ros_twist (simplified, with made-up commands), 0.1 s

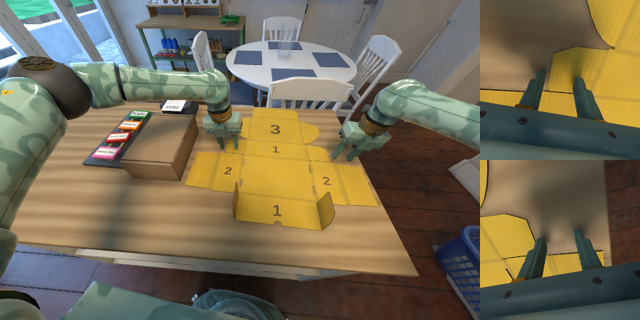R 614 -259 15, 0 12 -99, 6 -99 -12, 40. L 592 126 16, 1 -13 -99, 4 -99 13, 40. Base. Camera 207 14 421, 62 12 -77, 19 -98 0

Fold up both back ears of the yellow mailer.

right_twist: {linear: {x: 0.020, y: 0.006, z: 0.032}, angular: {x: 0.00, y: 0.00, z: 0.00}}
right_gripper: {position: 0.041}
left_twist: {linear: {x: 0.011, y: -0.054, z: 0.023}, angular: {x: 0.00, y: 0.00, z: 0.00}}
left_gripper: {position: 0.040}
cmd_vel: {linear: {x: 0.000, y: 0.000}, angular: {z: 0.00}}
